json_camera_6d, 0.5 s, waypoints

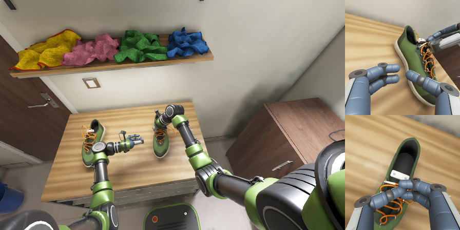R -72 69 929, -11 24 97, 85 -49 21, 0, tips 0 -3 127, 12 2 129, -12 2 129. L -197 140 901, 55 -24 80, 83 6 -56, 10, tips 0 15 130, 12 -13 131, -12 -13 131. Base. Camera 1785, 0 -60 -80
{"right": {"position": [-0.072, 0.069, 0.929], "rotation": [-0.520, -0.841, 0.147, 0.847, -0.487, 0.214], "gripper": 0.000, "thumb": [0.000, -0.003, 0.127], "index": [0.012, 0.002, 0.129], "middle": [-0.012, 0.002, 0.129]}, "left": {"position": [-0.197, 0.140, 0.901], "rotation": [-0.085, -0.970, -0.227, 0.828, 0.058, -0.558], "gripper": 0.010, "thumb": [0.000, 0.015, 0.130], "index": [0.012, -0.013, 0.131], "middle": [-0.012, -0.013, 0.131]}, "base": [0.000, 0.000, 0.000]}

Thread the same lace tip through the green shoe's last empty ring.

{"right": {"position": [-0.077, 0.072, 0.930], "rotation": [-0.517, -0.842, 0.153, 0.850, -0.485, 0.203], "gripper": 0.000, "thumb": [0.000, 0.004, 0.122], "index": [0.012, -0.006, 0.125], "middle": [-0.012, -0.004, 0.125]}, "left": {"position": [-0.197, 0.140, 0.901], "rotation": [-0.085, -0.970, -0.228, 0.827, 0.059, -0.560], "gripper": 0.011, "thumb": [0.000, 0.014, 0.130], "index": [0.012, -0.013, 0.131], "middle": [-0.012, -0.013, 0.131]}, "base": [0.000, 0.000, 0.000]}
